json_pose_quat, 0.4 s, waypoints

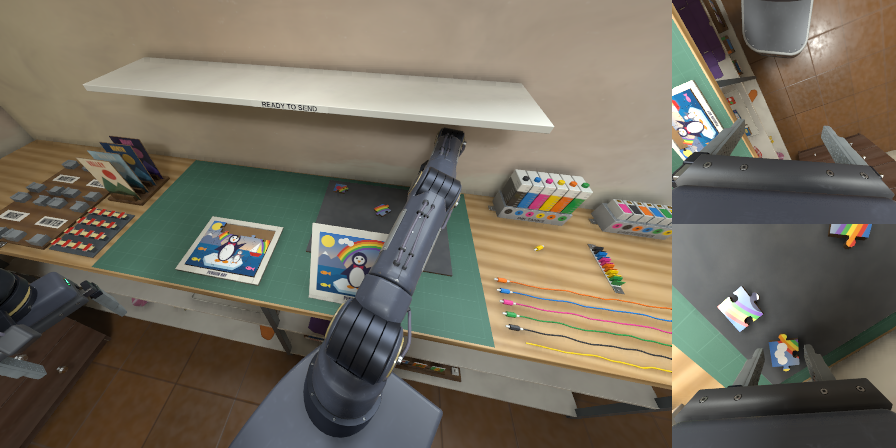R 158 -829 45, 0 1 -100, 99 -12 0, 56. L 437 88 240, 0 0 -100, 0 100 0, 110. Base. Head -53 49. Camera 19 -65 675, 39 -53 -75, -80 -60 0
{"right": {"position": [0.158, -0.829, 0.045], "rotation": [0.003, -0.749, -0.662, -0.002], "gripper": 0.056}, "left": {"position": [0.437, 0.088, 0.240], "rotation": [0.001, 0.000, -1.000, -0.001], "gripper": 0.110}, "base": [0.000, 0.000, 0.000], "head": [-0.927, 0.851]}

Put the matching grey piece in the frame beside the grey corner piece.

{"right": {"position": [0.157, -0.831, 0.023], "rotation": [-0.001, -0.746, -0.665, -0.002]}, "left": {"rotation": [0.000, 0.000, -1.000, 0.000]}, "base": [0.000, 0.000, 0.001]}
